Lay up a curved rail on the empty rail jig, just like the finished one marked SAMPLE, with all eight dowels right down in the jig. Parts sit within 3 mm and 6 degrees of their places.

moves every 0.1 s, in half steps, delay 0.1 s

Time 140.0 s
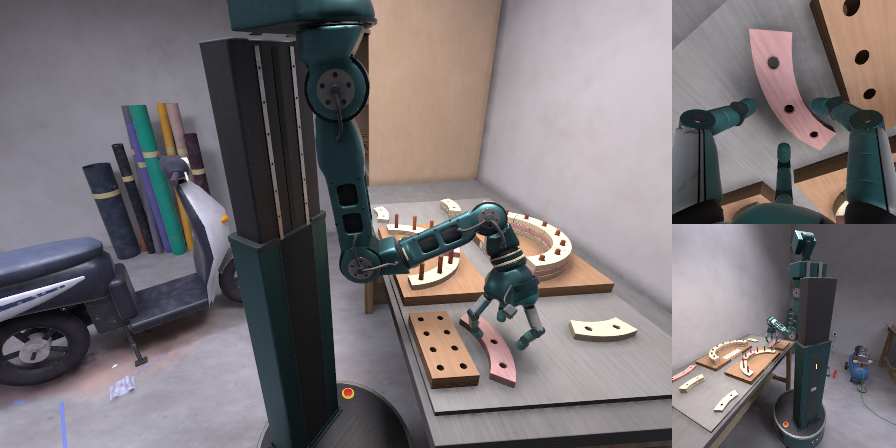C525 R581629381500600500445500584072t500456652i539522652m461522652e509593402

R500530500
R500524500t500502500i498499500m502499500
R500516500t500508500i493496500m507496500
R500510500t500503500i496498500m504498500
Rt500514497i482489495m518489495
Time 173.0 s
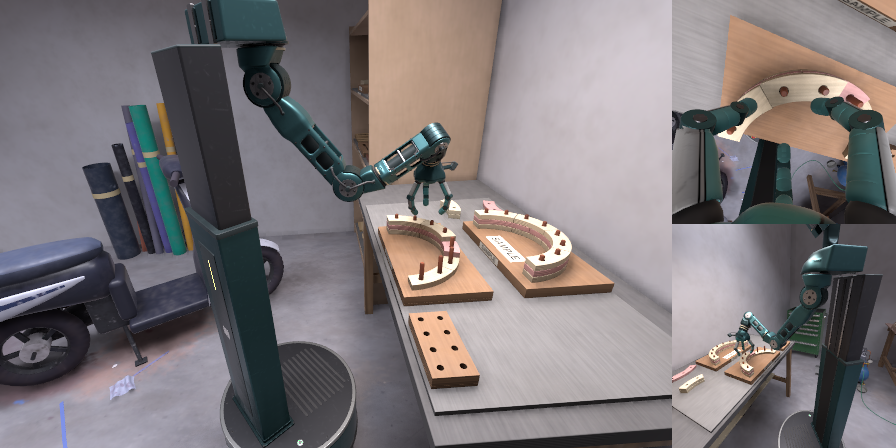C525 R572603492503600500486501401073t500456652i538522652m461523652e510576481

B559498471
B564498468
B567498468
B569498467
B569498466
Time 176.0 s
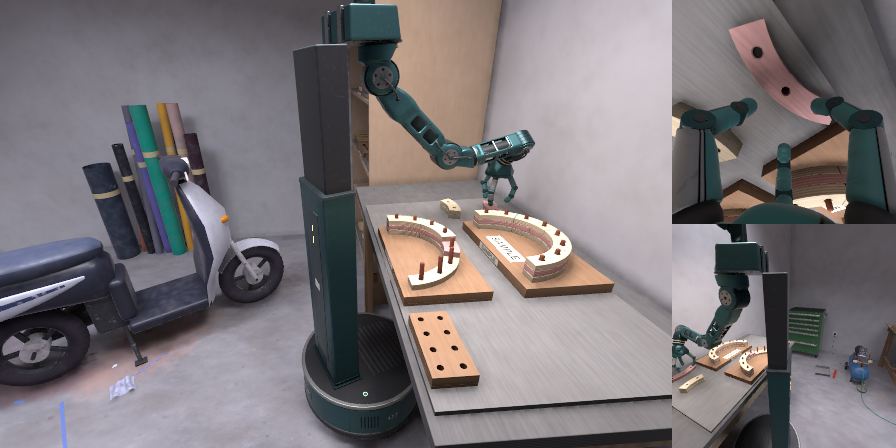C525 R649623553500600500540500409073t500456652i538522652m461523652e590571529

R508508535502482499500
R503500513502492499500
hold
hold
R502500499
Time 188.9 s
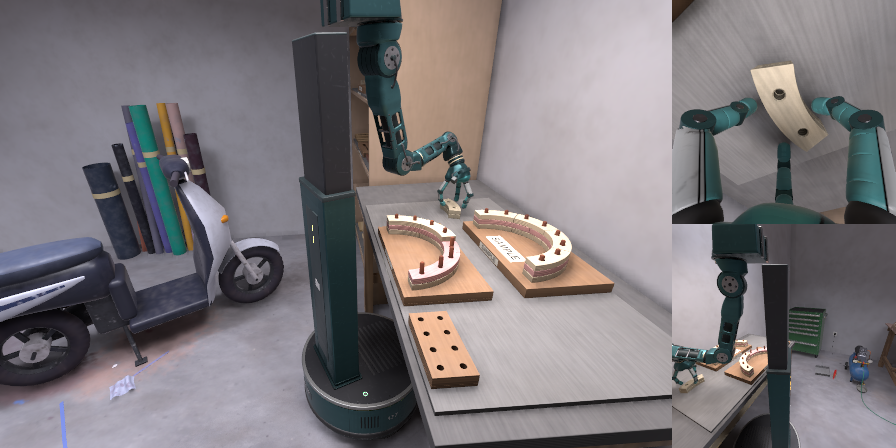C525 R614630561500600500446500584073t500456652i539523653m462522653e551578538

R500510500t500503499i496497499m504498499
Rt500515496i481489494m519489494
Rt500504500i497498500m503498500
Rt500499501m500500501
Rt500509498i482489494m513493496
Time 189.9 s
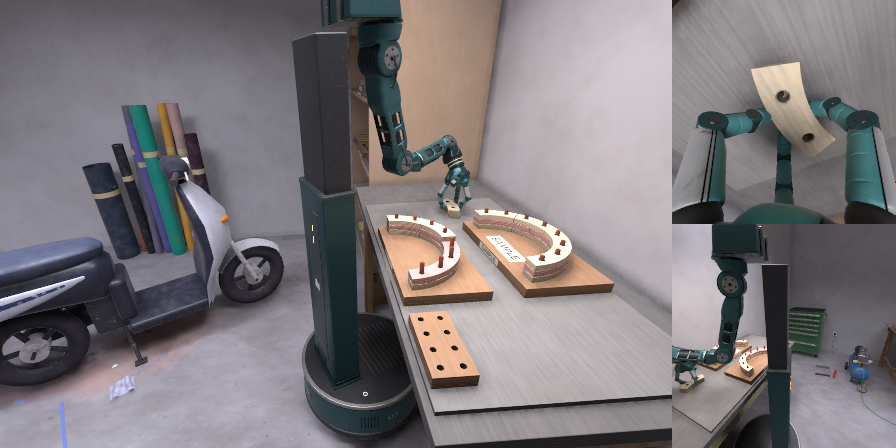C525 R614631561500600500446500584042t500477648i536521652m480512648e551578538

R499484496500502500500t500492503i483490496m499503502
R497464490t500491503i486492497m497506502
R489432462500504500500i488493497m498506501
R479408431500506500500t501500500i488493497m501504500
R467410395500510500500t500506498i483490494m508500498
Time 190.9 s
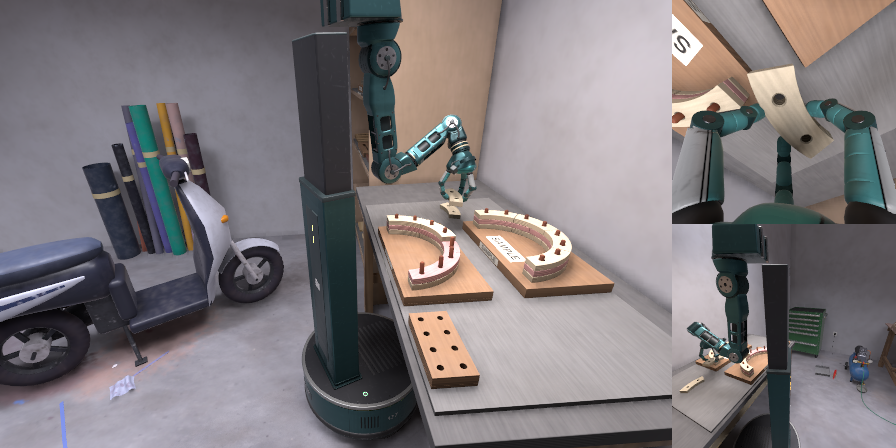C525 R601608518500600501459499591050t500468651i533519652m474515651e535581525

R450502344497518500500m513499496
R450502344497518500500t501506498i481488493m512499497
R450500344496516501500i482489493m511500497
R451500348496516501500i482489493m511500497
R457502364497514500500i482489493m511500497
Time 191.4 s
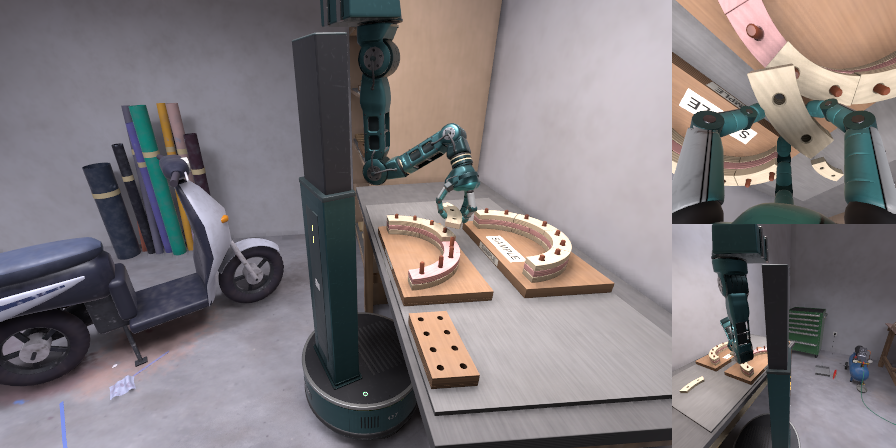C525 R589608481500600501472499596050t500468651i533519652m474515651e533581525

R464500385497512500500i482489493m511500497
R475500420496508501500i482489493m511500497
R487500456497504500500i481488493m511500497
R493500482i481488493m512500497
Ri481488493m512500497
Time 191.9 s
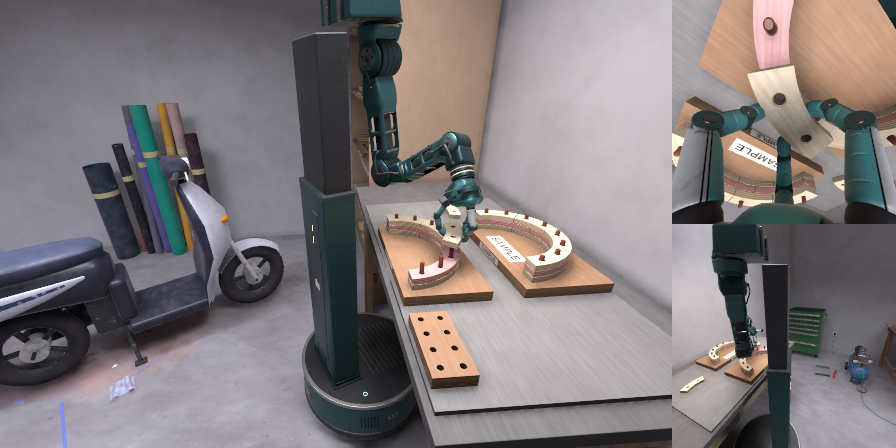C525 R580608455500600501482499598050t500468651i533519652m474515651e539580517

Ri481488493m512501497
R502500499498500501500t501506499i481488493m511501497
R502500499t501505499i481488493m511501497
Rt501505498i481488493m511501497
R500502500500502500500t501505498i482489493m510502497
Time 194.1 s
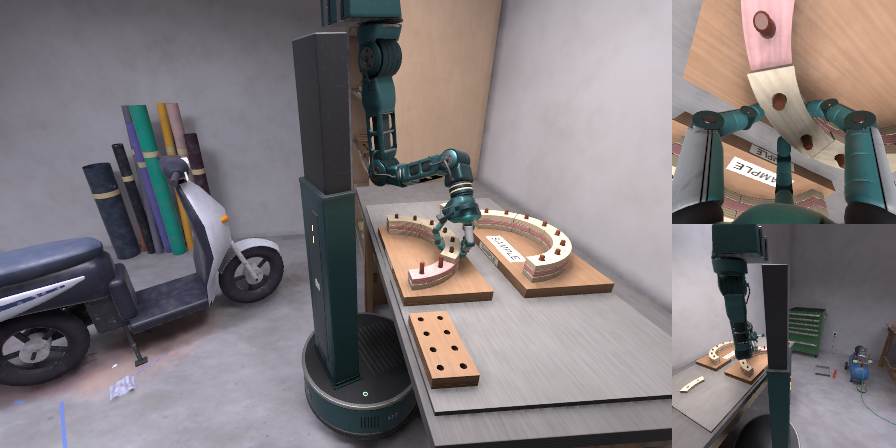C525 R581620454500600500485500599050t500468651i533519652m474515651e537580520

Rt500499500m499501500
R500496500t500498500i501500500m498501500
R500482500t500497500i501501500m498501500
R500466500t500493500i504502500m493504500
R503456503t500491501i507504500m490506501
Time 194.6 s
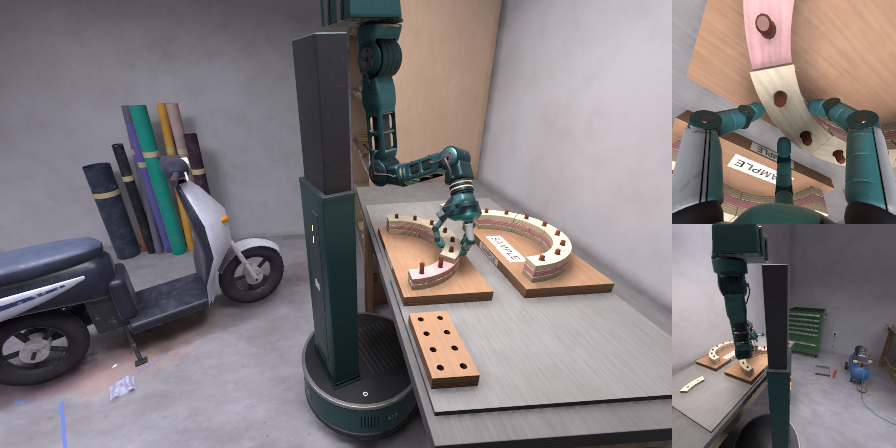C525 R581617454500600500486500599056t500465651i536521652m472516651e537580519

R505452512i504502500
R511468535500496500500t500495501i501500500
R521488566500492500500
R533500602501488502500
R542500632501484502500
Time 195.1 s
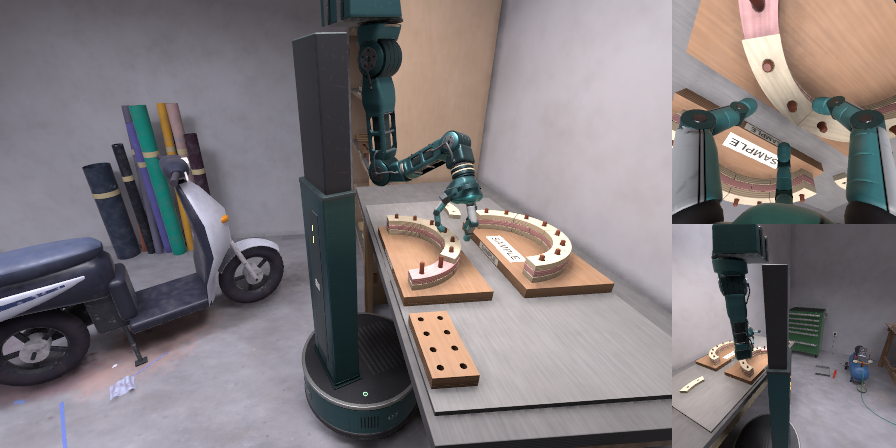C525 R585609468500600499480500598073t500456652i539523652m462522652e535581522

R548500648502482499500
R549502655502482499500
R549502655503482500500
R550502654503482500500
R553512657503484500500
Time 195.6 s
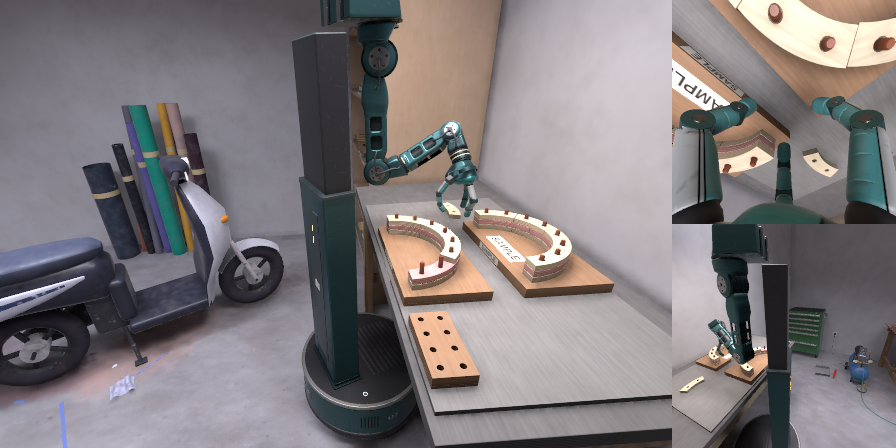C525 R598609509500600499464501593073t500455652i539523652m462522652e533581525

R551524658503484500500
R551546658504482499500
R549566655504482499500
R543566639503484500500
R536554615503486500500
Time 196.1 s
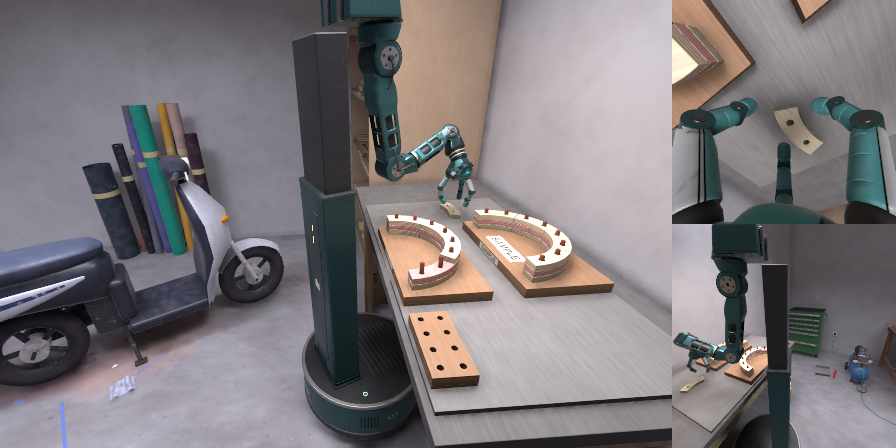C525 R610620546500600499451501587073t500455652i539523652m462522652e543580530

R525532580
R514512545504496499500
R508502519
hold
hold
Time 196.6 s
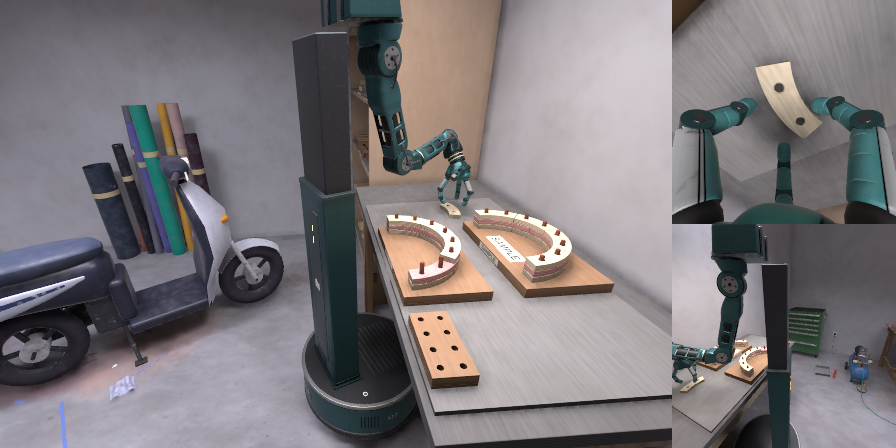C525 R614626561500600500446500584073t500455652i539523652m462522652e551577538

hold
hold
R501510502500498500500
R501522502500496500500
R500532500
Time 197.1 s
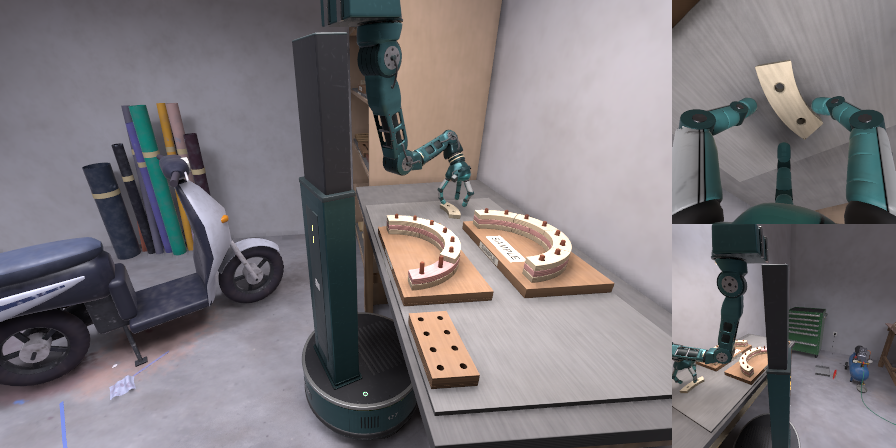C525 R615628561500600500445500584073t500455652i539523652m462522652e551578538

R500534500
R500530500
R500524500t500503500i498499500m502499500
R500516500t500508500i493496500m507496500
R500510500t500501500i499499500m501499500
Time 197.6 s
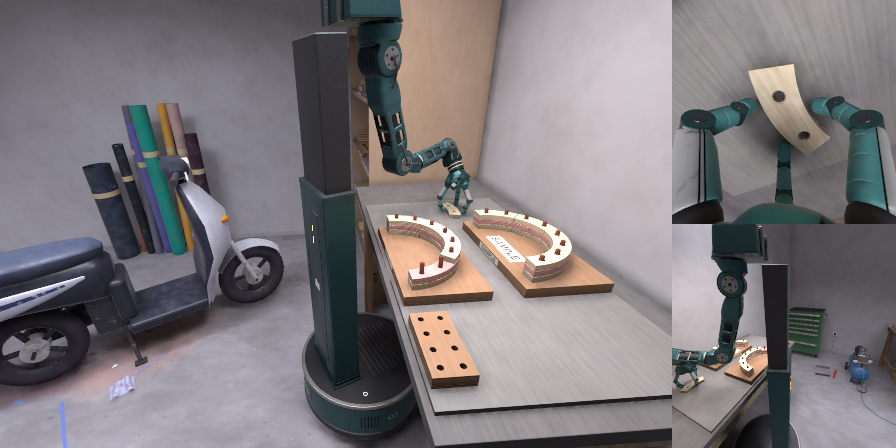C525 R615635561500600500445500583068t500458652i537522653m464521652e551578538

Rt500510498i487493497m513493497
Rt500502500i498499500m502499500
Rt500504500i496498500m503498500
Rt500507499i489494497m509495498
Rt500519494i474485489m524486490
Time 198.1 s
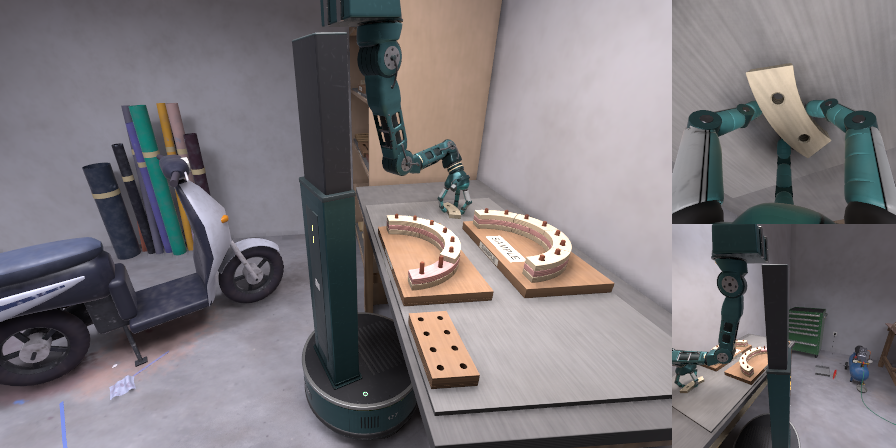C525 R615636561500600500445500583057t500464652i533519652m469518652e551578538

Rt500528488i463479479m535480480
Rt500521491i467481483m527485485
Rt500509497i471483488m517491493
R502498499t500498501i476486492m506498498
R499486496t500493503i482490496m501503501
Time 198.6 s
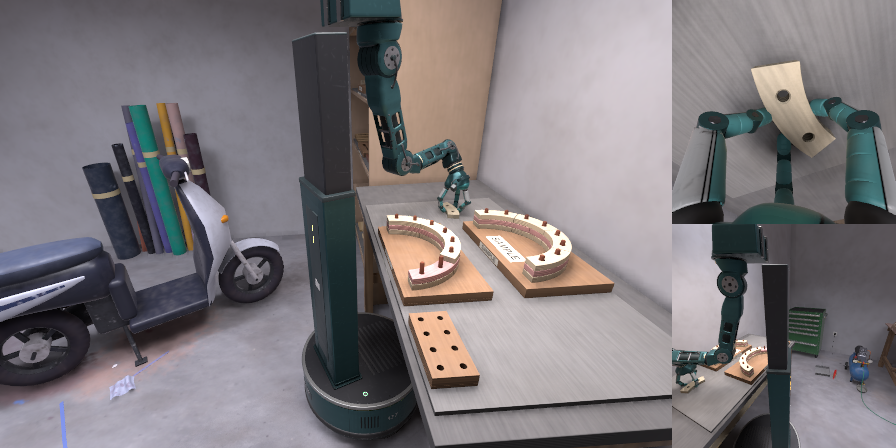C525 R615636561500600500445500583043t500476649i536521652m480512649e551578538

R497466490500502500500t500491503i485492497m498506502
R486432465500508500500t500493502i488493497m497507502
R476404434500516500500m499506500
R466396400500524497500t500503499i484491495m504503499
R459404373502532496500t501508497i481489493m512499496
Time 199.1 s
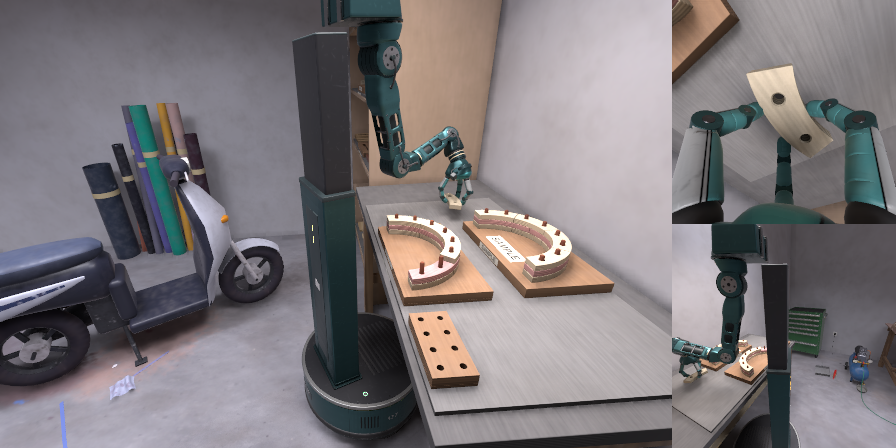C525 R611619551501600501452500588053t500465652i533519652m472516651e548579535

R449434355502536499500t501513496i477487491m518496494
R440468347498538501500i476486491m519495494
R429490343497540505500i475485489m518496493
R423498345497540505500t501508497i478487491m516498494
R426500348497538505500t501505498i481489493m513500496
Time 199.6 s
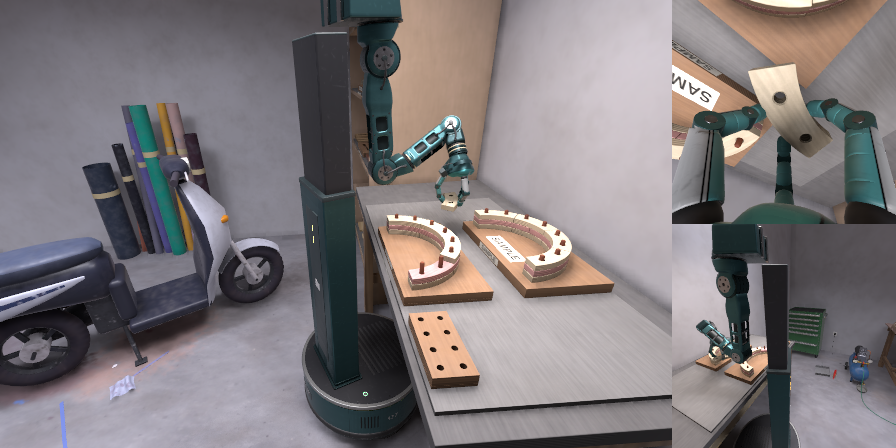C525 R596607511501600502485499599049t500470651i533519652m475515650e535581525

R432500351497538503500t501503499i483490494m510501498
R437500352497538503500t501502499i483490494m509502498
R436500355497538503500t501502499m509503498
R438500357496540501500t501502499m509503498
R436500355496540501500t501504499i480489492m511502497
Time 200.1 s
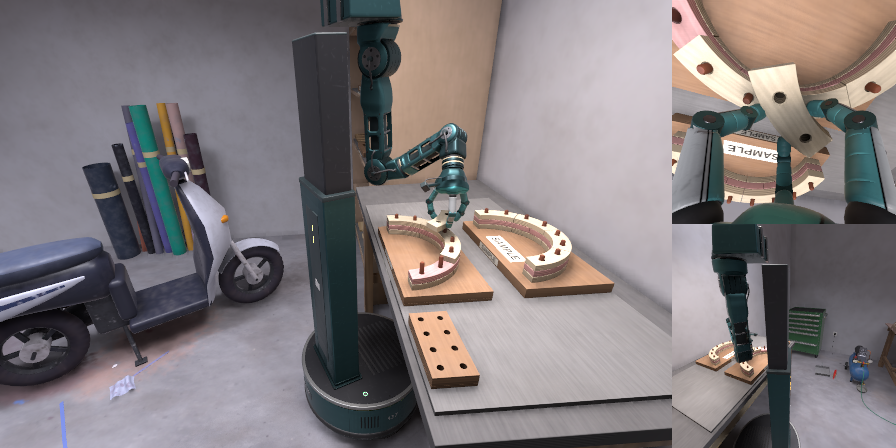C525 R576607468500600501523499597050t500469651i533519652m474515651e535581522

R436500358497538503500t501506499i476486491m513501497
R438502364497536503500t501506498m514501496
R447504380496534501500t501506498i479488492m514501496
R456506401497528500500t501504499i480489493m513502497
R470504433498520501500t501504499i481489493m512502497
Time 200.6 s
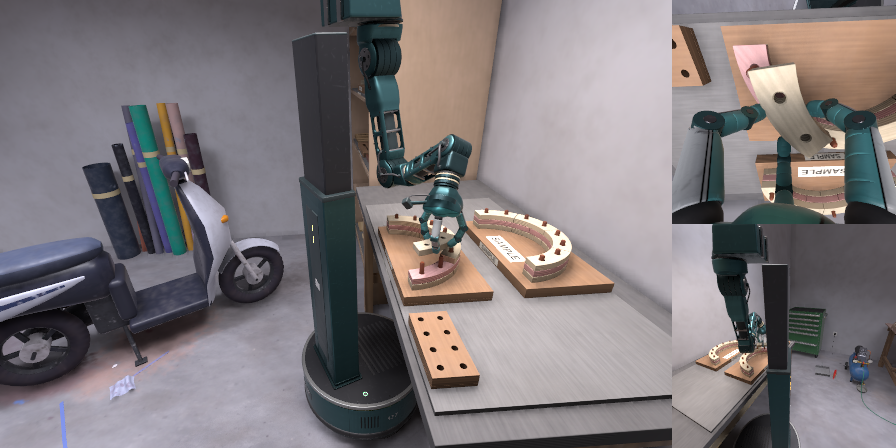C525 R561608435501600501553499585049t500469651i533519652m474515651e543577504

R482500463497510503500t501503499m511502497
R493498485t501504499i482489493m511503497
R499500496498502501500t501503499m511503498
Rt501504499m511502498
Rt501504499i481489493m511502498
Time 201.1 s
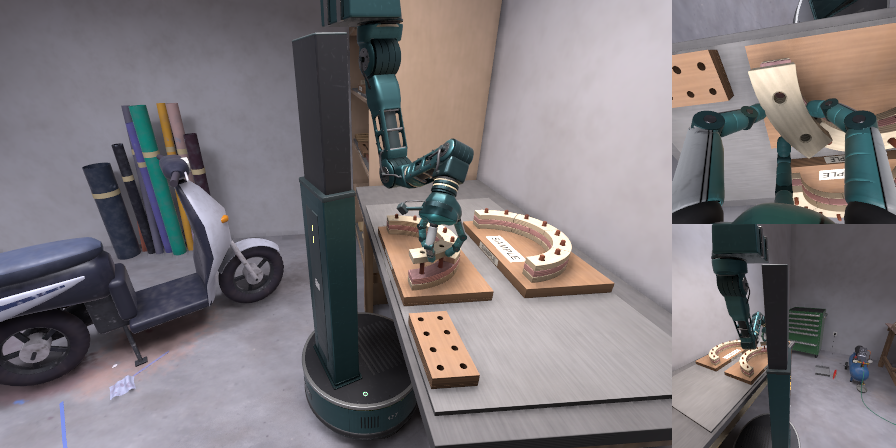C525 R559608430499600500557500582050t500469651i533519652m474515651e543576500

Rt501504499m512502497
Rt501504499m512502497
R500504500t501503499i482490493m511502497
R502512499t501503499m511503498
R502516499t501503499i482490494m510503498
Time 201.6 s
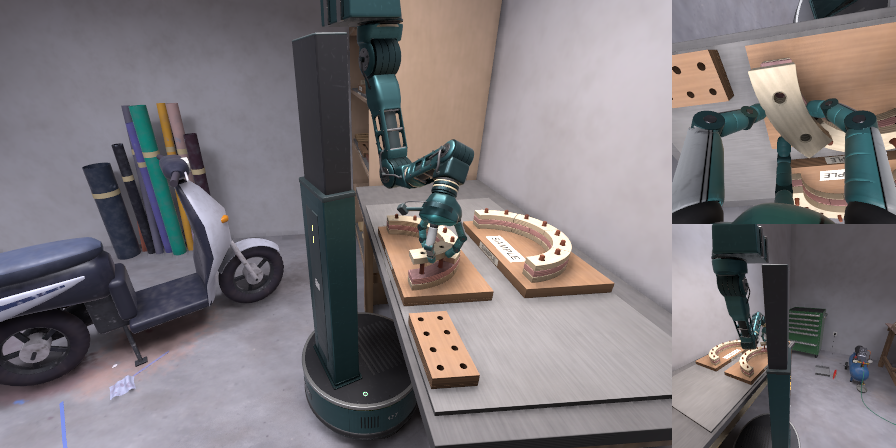C525 R559609430499600500557500582050t500469651i533519652m474515651e543576500

R502516499499500498500t501504499m511502498
R500520500t501504499i481489493m512502497
R499524498t501504499m512502497
R499528498t501504499m511502497
R501528502t501503499m511502497
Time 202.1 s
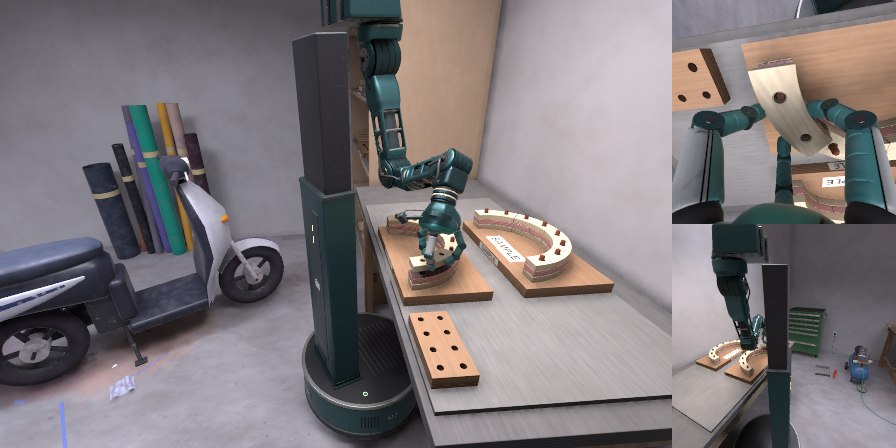C525 R559616430500600500557500582050t500469651i533519652m474515651e542577502

R501524502t501503499m511503497
R501516502t501503499i482490494m511503498
R500510500t501504499i481489493m511502497
Rt501504499i480489493m512502498
R500500500t501504499m512502497
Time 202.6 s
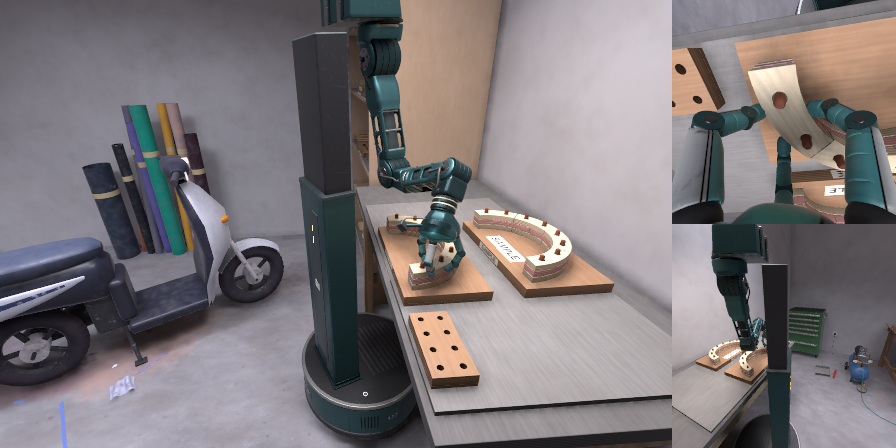C525 R559619430500600500557500582050t500469651i533519652m474515651e542577503

Rt501504499m512502497
Rt501504499i481489493m512502497
Rt500502499i490494497m506501499
R500498500t500499500i499500500m500500501
Ri501500500m499501500
Rt500498500i501500500m498501500
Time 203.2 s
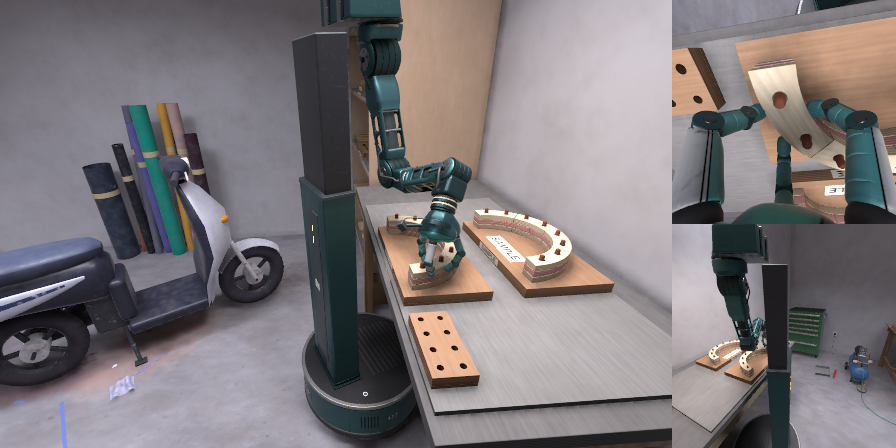C525 R559619430500600500557500582051t500468651i534520652m474515651e542577503

R500494500t500498500i501500500
R500484500t500497500i501501500m497501500
R502462499t500491501i506504500m491505501
R505434493501498502500t500491501m490505501
R515414477501490502500t500492501i504502500
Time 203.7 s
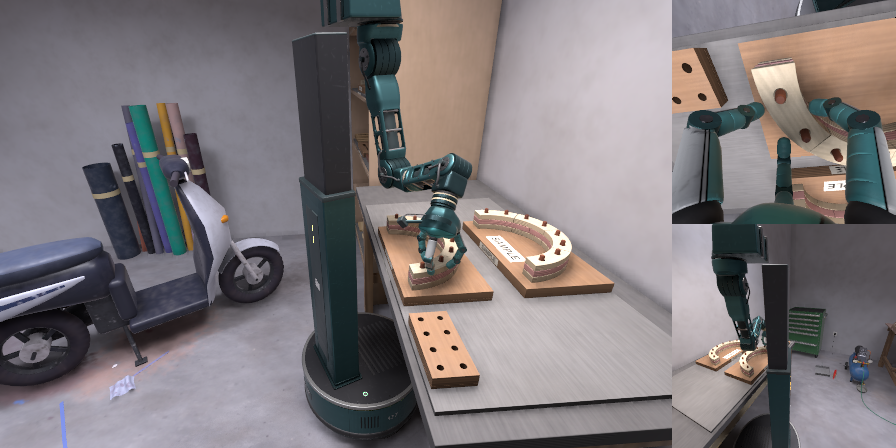C525 R559615430500600499557500582060t500464651i537521652m470517651e543577502

R527408457502482499500i500500501
R535420442502476499500i498499500m498501500
R540442435500472500500
R535468445500476500500
R523486465500484500500
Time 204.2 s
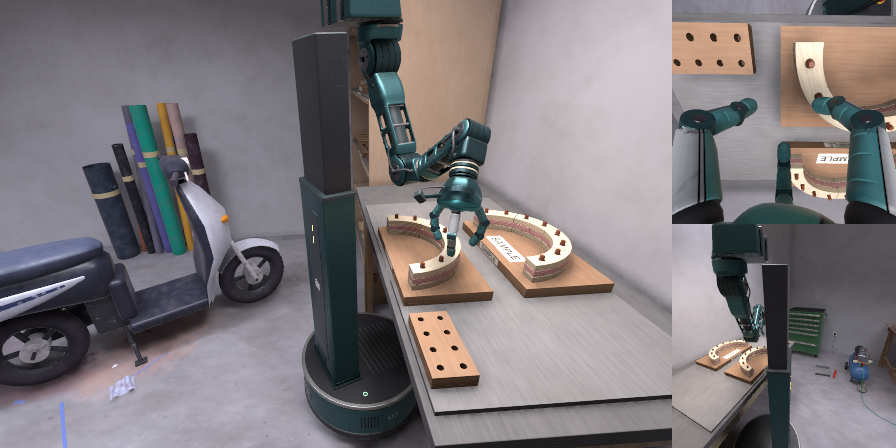C525 R567594417500600500540500592072t500456652i539523652m462522652e551568484

R512496483500492500500
hold
hold
hold
hold
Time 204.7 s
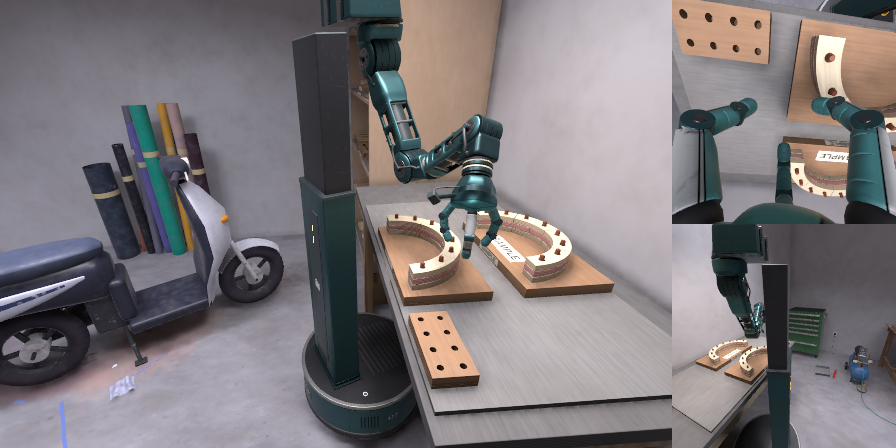C525 R570593413500600500535500594072t500456652i539523652m462522652e552567482

hold
hold
hold
hold
hold
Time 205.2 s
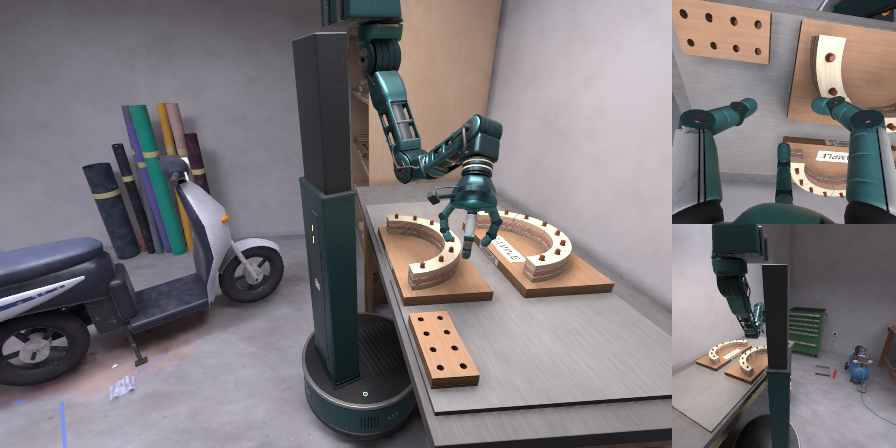C525 R570593413500600500535500594072t500456652i539523652m462522652e552567482

hold
hold
hold
hold
hold
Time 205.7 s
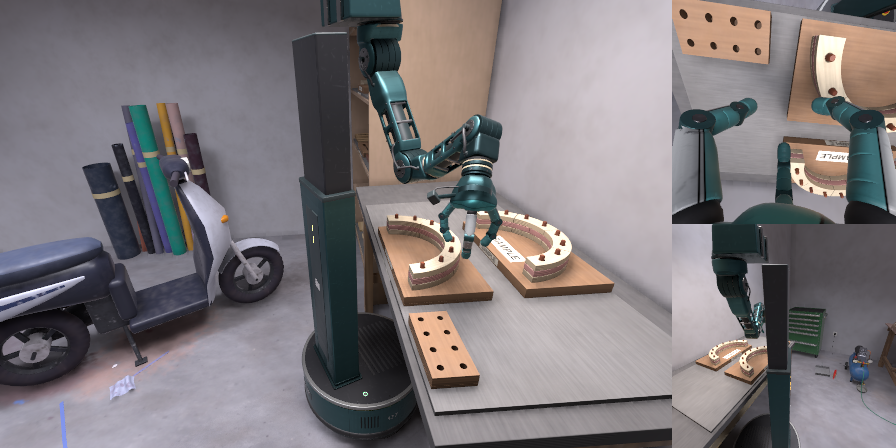C525 R570593413500600500535500594072t500456652i539523652m462522652e552567482

done
